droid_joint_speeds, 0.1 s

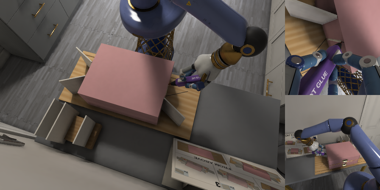R joints -22 54 56 77 -58 96 -149, 430 332 202, 17 -44 -88, -65 -72 23, 20, tips 0 -20 148, 9 5 139, -20 13 145. Torso joints 578. Base. Camera 756 323 807, -32 -18 -93, -40 92 -4

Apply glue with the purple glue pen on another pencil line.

[0.00, -0.01, 0.00, 0.01, 0.00, 0.00, 0.01, 0.96, 0.000, 0.000, 0.000, 0.000, 0.000, 0.000, 0.000, 0.000, 0.000, 0.000, 0.000, 0.000, 0.00]
